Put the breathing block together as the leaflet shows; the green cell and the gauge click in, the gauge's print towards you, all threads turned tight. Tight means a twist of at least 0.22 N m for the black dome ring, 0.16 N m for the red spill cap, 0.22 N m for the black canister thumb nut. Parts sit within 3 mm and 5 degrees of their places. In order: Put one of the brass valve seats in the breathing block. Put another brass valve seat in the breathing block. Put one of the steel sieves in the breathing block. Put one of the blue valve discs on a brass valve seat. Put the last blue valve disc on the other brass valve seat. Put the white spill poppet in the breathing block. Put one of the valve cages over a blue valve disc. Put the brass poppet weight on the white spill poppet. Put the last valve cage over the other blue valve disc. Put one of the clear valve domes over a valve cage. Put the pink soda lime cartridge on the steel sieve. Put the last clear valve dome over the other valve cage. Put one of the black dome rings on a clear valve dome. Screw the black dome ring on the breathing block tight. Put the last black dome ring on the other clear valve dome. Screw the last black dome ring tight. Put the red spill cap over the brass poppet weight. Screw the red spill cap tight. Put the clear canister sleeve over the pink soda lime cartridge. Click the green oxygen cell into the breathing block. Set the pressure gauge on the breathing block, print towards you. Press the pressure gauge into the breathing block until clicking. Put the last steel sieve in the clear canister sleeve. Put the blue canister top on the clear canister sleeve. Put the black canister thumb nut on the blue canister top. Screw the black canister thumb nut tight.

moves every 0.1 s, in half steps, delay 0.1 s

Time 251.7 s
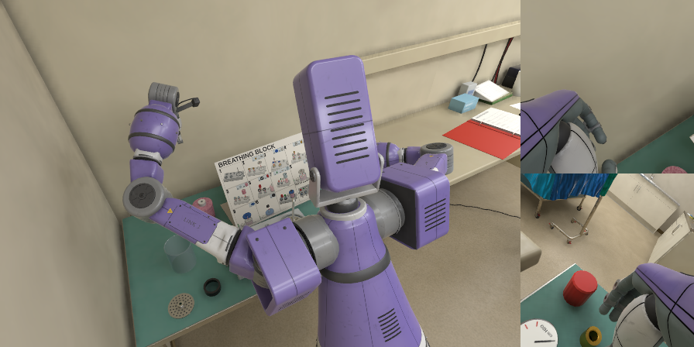C537 R595715462500600500558500418040t515519624i524574625m507574625r490540566e635644445 L423622462500600500542500409012t517472606i517434608m506457574r490459566e428611375

R500536498
R500528498
R500516500
hold
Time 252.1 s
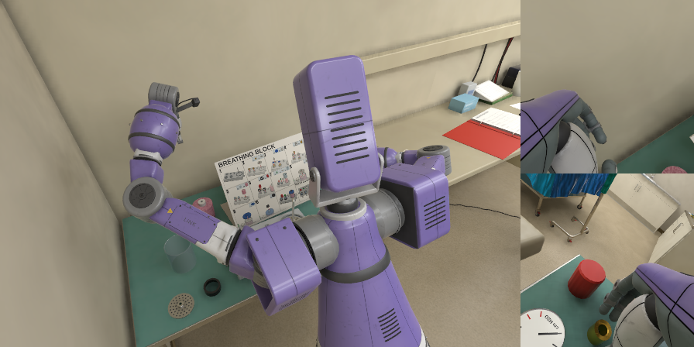C537 R595722462500600500558500418040t515519624i524574625m507574625r490540566e634647445 L423622462500600500542500409012t517472606i517434608m506457574r490459566e428611375

hold
Rt500502500i500497500m500497500
Rt500504500i500495500m500495500
Rt500504500i500495500m500495500
